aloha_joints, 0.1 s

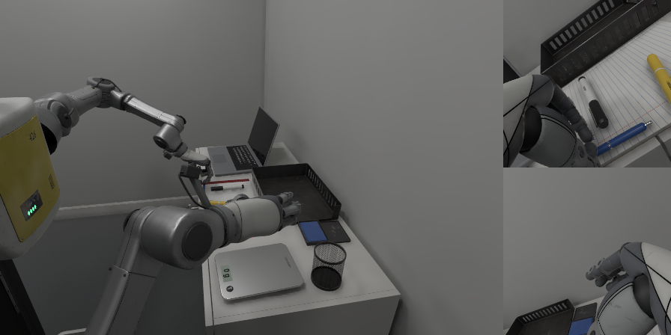R joints 25 43 -7 134 50 -63 89, 610 -168 1067, 20 90 -40, 98 -20 3, 104, tips 9 -10 133, 25 112 135, 7 113 135, -11 113 131. L joints 12 91 -32 115 -127 35 -132, 502 422 798, 8 -5 -100, -100 2 -9, 0, tips 18 -42 123, 19 -60 124, 7 -47 80, -11 -44 71. Torso joints 648. Camera 496 -673 1393, 17 88 -44, 98 -18 0
[0.204, 1.589, -0.551, 2.011, -2.219, 0.615, -2.305, 0.00, 0.018, -0.042, 0.123, 0.019, -0.060, 0.124, 0.007, -0.047, 0.080, -0.011, -0.044, 0.071, 0.438, 0.747, -0.128, 2.336, 0.878, -1.096, 1.555, 1.00, 0.009, -0.010, 0.133, 0.025, 0.112, 0.135, 0.007, 0.113, 0.135, -0.011, 0.113, 0.131, 0.648]

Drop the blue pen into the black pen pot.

[0.018, 1.577, -0.405, 2.099, -2.543, 0.520, -2.077, 0.20, 0.015, -0.024, 0.122, 0.017, -0.078, 0.123, 0.006, -0.047, 0.080, -0.011, -0.044, 0.072, 0.438, 0.747, -0.129, 2.336, 0.877, -1.096, 1.555, 1.00, 0.009, -0.010, 0.133, 0.025, 0.112, 0.135, 0.007, 0.113, 0.135, -0.011, 0.113, 0.131, 0.648]
